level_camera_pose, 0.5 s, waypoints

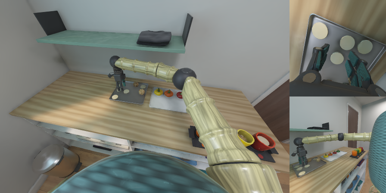R -204 551 662, 1 100 -1, 11 0 99, 60. Base. Head 11 45. Camera 1438, 0 71 70, 100 0 0
R449638415501600499511500599060 B500500500 E500500

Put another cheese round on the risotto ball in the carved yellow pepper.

R440638421501600501510499600060
